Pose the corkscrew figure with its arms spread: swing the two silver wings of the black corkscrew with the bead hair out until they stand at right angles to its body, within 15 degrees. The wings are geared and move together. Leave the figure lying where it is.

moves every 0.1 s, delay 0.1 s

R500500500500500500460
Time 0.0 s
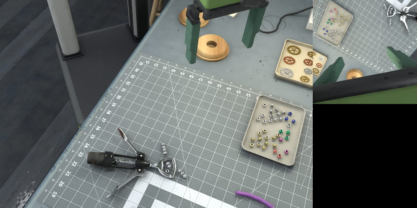C553 R532616373500600500406500465110e521549395

R492500497499499500460
R480500492497496500460
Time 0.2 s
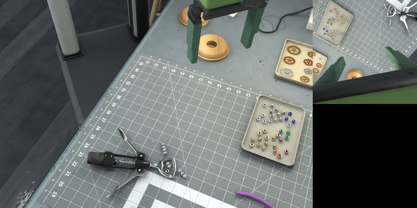C553 R532616373500600500406500465090e521549395

R464499485494493500460
R450499479491490499460
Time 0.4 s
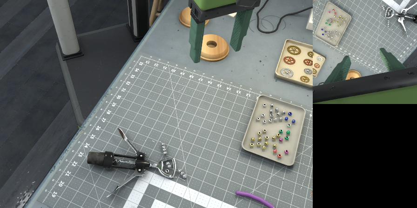C553 R527616371500600497407499462061e516549395

R441498475489489500460
R437497474489488500460
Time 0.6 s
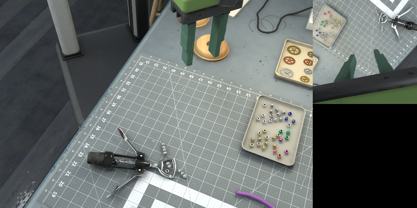C553 R517616367501600492410497456032e507549396

R436496473489488501468
R436496473489488501500
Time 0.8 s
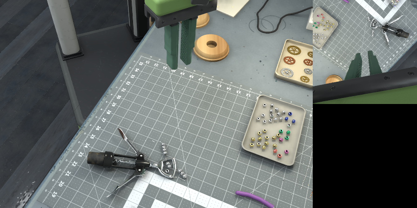C553 R507616362502599486413495450004e498549396

R436495473488488502500
R436494474488489502500
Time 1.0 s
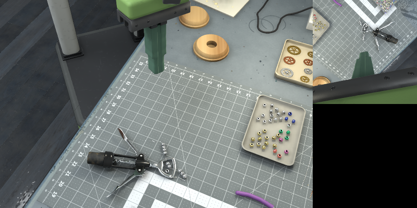C553 R496615358503598480417491445000e489549396

R442494476489490503500
R452494480491492503500
